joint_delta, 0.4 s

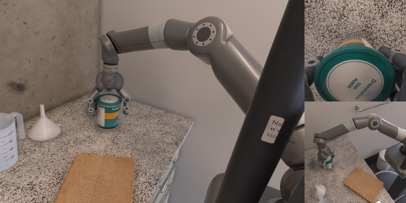R joints -54 55 27 57 -48 87 -68, 340 659 78, 0 0 -100, -50 87 0, 123, tips 0 -75 176, 30 56 178, 0 71 178, -30 55 178. Torso joints 770. Camera -310 212 494, 85 33 -41, 41 -90 13

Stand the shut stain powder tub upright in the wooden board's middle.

R499493500495499512493479t500514501i500496500m500489500r500497500 T501
